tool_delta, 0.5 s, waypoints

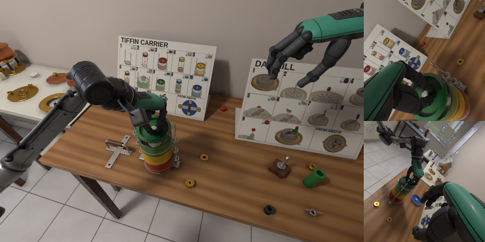R 220 192 314, -25 97 4, -95 -26 17, 50, tips 15 14 124, 23 79 125, 6 79 125, -10 40 66, -21 39 59. L -76 364 326, -3 100 3, -69 0 -72, 8, tips 15 -34 125, 24 -52 126, 6 -61 125, -10 -43 56, -22 -42 51. Base. Head 0 42. Camera 542, 0 72 70, 100 0 0

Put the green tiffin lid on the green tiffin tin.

R500500500500500499500t500500500i501500500m500501500r500501499l500500500 L501501512500500500492t499492498i499502498m500506498r500500500l500500500 B500500500
